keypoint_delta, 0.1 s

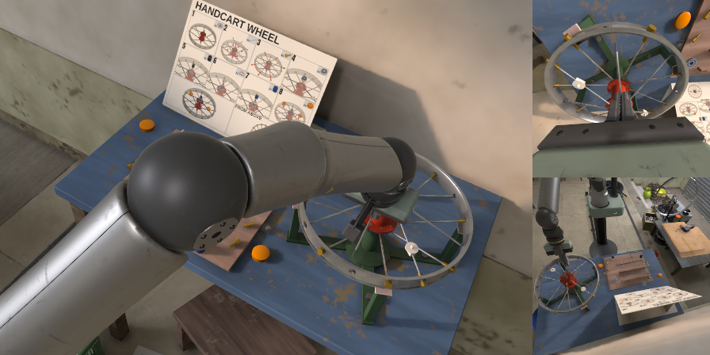R 253 720 570, 19 91 36, -88 -1 48, 1. Camera 916, 6 75 66, 100 -9 0

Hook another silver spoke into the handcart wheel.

R506514493498499505506500501
